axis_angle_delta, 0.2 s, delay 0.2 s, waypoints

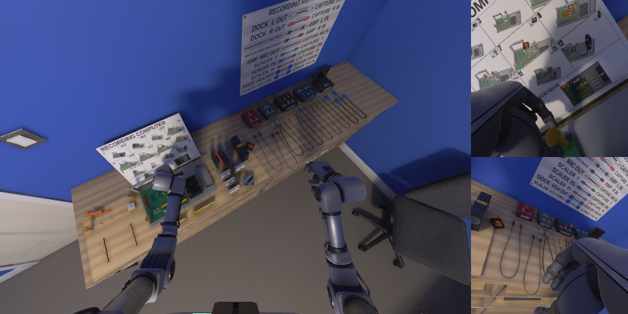R 433 -331 247, 0 0 -100, 100 2 0, 32, tips 15 23 124, 23 70 125, 5 70 126, -13 70 122, -33 70 109. L 491 362 74, -1 0 -100, -82 -57 1, 9, tips 15 -29 124, 22 -63 125, 5 -44 64, -12 -42 57, -27 -39 52. Base. Head 0 66. Camera 220 0 926, 41 0 -91, 0 -100 0

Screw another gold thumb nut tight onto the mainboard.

right position: 0.0 0.0 0.0; rotation: 0.96 -0.05 -0.27 0.2; gripper: 3.3; thumb: 0.0 -0.1 0.0; index: 0.0 0.0 0.0; middle: 0.0 0.0 0.0; ring: 0.0 0.0 0.0; little: 0.0 0.0 0.0
left position: 0.2 0.1 -0.1; rotation: -0.01 0.00 -1.00 51.6; gripper: 0.0; thumb: 0.1 -1.2 -0.3; index: -0.1 1.4 -0.4; middle: 0.0 0.0 -0.1; ring: 0.0 0.0 0.0; little: 0.0 0.0 -0.1
base: 0.0 0.0 0.0
head: 0.2 -0.1
